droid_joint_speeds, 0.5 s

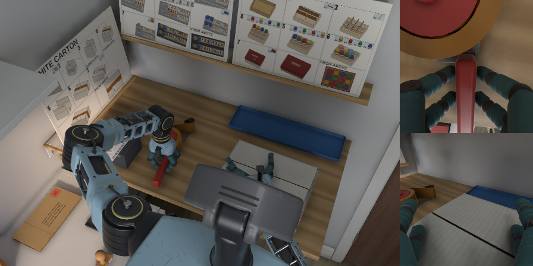R joints 20 -2 -53 85 -25 -24 129, 539 172 1004, 77 61 -18, 62 -79 1, 112, tips 19 -66 131, 19 66 131, -19 66 131, -19 -64 132. L joints 76 67 -101 77 90 -65 115, 477 454 892, 0 0 -100, 25 -97 0, 19, tips 18 17 132, 19 -18 132, -19 -19 132, -19 17 132. Torso joints 788. Base. Camera -207 -102 1993, 58 35 -74, 51 -86 -1

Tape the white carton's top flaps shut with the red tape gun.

[-0.02, -0.01, 0.01, 0.00, -0.03, 0.02, 0.00, 0.00, 0.000, 0.000, 0.000, 0.000, 0.000, 0.000, 0.000, 0.000, 0.000, 0.000, -0.002, -0.001, 0.00, 0.00, 0.00, 0.00, 0.00, 0.00, 0.00, 1.00, 0.000, -0.063, -0.040, 0.000, 0.094, -0.072, 0.000, 0.083, -0.068, 0.000, -0.081, -0.069, 0.000, 0.000, 0.000, 0.000]
